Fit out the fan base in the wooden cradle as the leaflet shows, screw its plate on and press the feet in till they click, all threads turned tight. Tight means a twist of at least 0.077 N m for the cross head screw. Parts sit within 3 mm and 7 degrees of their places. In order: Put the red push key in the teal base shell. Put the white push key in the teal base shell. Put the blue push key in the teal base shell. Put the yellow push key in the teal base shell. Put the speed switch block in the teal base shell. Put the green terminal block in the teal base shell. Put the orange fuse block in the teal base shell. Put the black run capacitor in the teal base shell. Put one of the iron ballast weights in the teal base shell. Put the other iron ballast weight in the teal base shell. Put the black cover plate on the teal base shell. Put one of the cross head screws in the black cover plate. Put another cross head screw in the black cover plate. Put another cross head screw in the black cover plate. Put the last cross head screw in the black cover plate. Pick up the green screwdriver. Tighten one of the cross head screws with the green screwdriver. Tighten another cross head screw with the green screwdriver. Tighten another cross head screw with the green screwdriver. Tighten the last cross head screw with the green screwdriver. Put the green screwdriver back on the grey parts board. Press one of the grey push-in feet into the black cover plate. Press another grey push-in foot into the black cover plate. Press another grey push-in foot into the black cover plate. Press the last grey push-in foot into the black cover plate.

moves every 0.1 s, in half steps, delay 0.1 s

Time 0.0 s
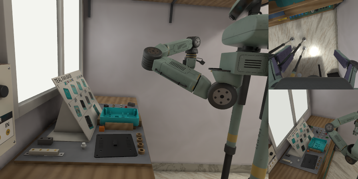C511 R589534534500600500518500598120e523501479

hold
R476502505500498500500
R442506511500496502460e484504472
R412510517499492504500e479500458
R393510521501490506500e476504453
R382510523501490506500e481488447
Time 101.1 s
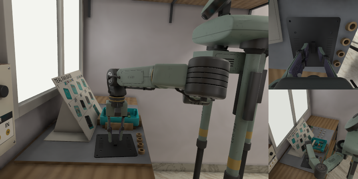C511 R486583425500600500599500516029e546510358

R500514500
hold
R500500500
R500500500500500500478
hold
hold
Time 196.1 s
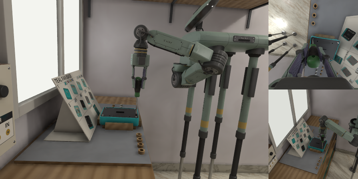C511 R508533470498600499400499503031e593501459

R500506500498614498500e496504499
R500506502498614498500e498500500
R498506502498614498500e498498500
R500506500498616498500e497506497
R500506500500614498500e490526490
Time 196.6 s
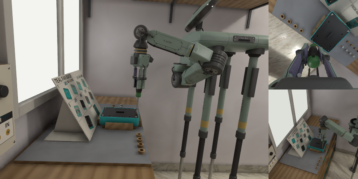C511 R508533471499600500454499589031e593501459

R500506500500606498500
R500506500500570498500
hold
R502506500500504500500
hold
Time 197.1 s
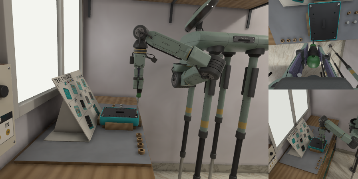C511 R508533471499600500503500600031e590507457

hold
R500500500500494500500
R500496500500482500500
R500496498500444500500e511468513
R500496498500404500500
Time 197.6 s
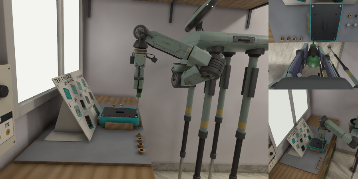C511 R508533471499600500483500598031e592504458

R500498498500384500500
R500500498500380500500e511468515
R500500498500378500500e505484507
R502500498500378500500e502498500
R502500498500382500500e500500500
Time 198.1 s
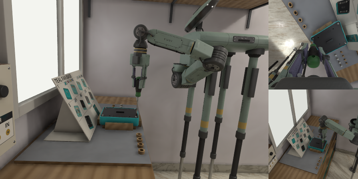C511 R508533471499600499405499530031e594497461

R502500498500378500500e498502500
R502500498500380500500e498500500
R502500500500380500500e498500500
R502500500500380500500e498500500
R502500502500378500500e498500500
